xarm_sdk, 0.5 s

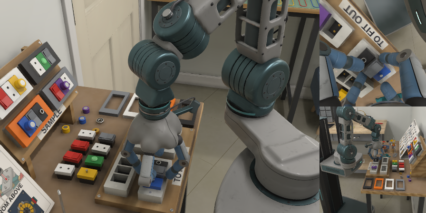R 310 137 910, 0 -1 -100, -30 95 -1, 48, tips 0 -33 129, 32 0 158, 0 34 127, -32 0 159. Base. Camera 37 584 1453, 41 -70 -58, -86 -51 0
arm.set_servo_cartesian([310.2, 137.3, 909.7, -179.4, -0.2, -162.3])
arm.set_gripper_position(252)
arm.move_thumb(0.0, -32.9, 128.5)
arm.move_index(31.7, 0.0, 158.5)
arm.move_middle(0.0, 33.7, 127.5)
arm.move_ring(-32.1, 0.0, 158.7)
base.move(0.0, 0.0, 0.0)

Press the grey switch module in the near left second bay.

arm.set_servo_cartesian([303.7, 134.8, 932.9, -179.4, -0.2, -162.3])
arm.set_gripper_position(253)
arm.move_thumb(0.0, -33.0, 128.6)
arm.move_index(32.0, 0.0, 158.3)
arm.move_middle(0.0, 33.1, 127.7)
arm.move_ring(-33.2, 0.0, 158.1)
base.move(-0.1, 0.0, 0.0)
